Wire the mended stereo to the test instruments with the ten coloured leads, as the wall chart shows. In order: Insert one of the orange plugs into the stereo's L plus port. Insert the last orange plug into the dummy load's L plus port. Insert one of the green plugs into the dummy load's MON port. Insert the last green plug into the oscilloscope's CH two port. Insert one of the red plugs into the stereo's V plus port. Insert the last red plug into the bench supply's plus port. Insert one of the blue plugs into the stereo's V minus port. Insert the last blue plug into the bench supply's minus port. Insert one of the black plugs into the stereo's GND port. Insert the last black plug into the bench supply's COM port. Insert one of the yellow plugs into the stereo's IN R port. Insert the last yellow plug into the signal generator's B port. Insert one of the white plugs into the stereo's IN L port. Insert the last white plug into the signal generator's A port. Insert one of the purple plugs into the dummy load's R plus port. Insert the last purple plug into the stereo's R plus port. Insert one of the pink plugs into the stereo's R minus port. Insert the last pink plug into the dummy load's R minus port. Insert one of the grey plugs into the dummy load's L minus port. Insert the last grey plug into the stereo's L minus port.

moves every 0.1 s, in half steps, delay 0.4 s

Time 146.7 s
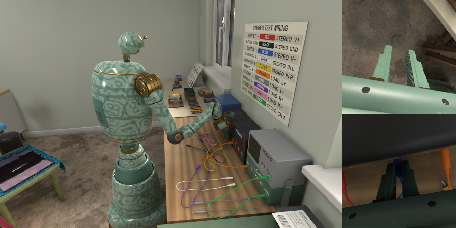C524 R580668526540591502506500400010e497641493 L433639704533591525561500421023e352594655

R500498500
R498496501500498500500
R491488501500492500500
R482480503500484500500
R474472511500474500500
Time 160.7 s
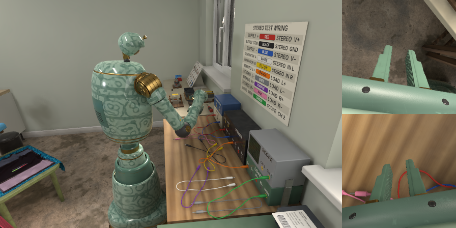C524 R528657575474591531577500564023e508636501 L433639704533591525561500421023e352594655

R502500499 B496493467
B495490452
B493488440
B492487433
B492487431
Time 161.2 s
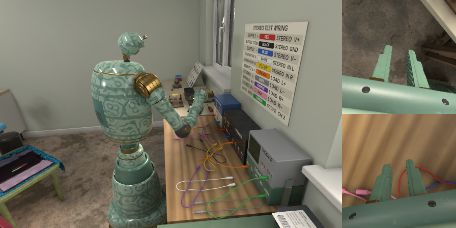C524 R529657572475591532578500562023e508636498 L437639703533591524559500419023e355594656

B492487433
B493488440
B495490451
B496493465
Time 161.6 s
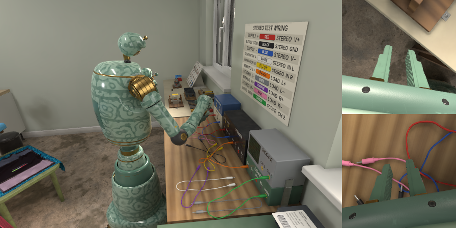C524 R534657547480591535588500548023e501636478 L465639692537591518545500411023e376594659

B498496482
hold
hold
hold
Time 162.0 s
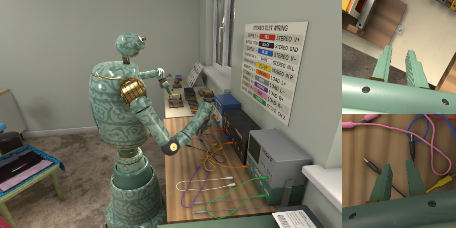C524 R535657520487591539595500532023e489636458 L493639675539591511528500404023e400594659

hold
hold
R493500500500494500500
R482504503500486500500
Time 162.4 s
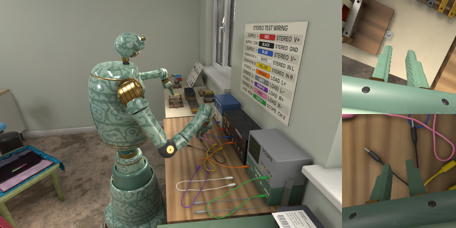C524 R534657516488591539596500529023e487636455 L497639672540591510525500403023e404594658

R474506504500478500500
R466508504500470500500
R464508504500466500500
R461508504501466502500e507492483
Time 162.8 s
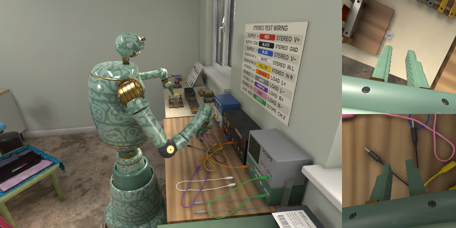C524 R534657516488591539595500530023e487636455 L497639672540591510525500403023e404594658

R461508504501466502500
R462510502500466500500
R468514503500466500500e507496495
R477518502501466502500e511492495
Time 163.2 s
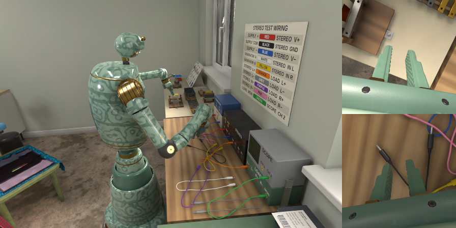C524 R527659517480592535587500549023e487636454 L497639672540591510525500403023e404594658

R484524499501466502500e508494501
R490526497500470500500
R496522498500478500500
R499516498500484500500e505500504
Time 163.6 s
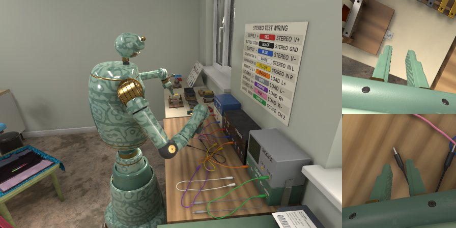C524 R519661518472592529572500570023e488634451 L497639672540591510525500403023e404594658

Re504498499
hold
hold
hold
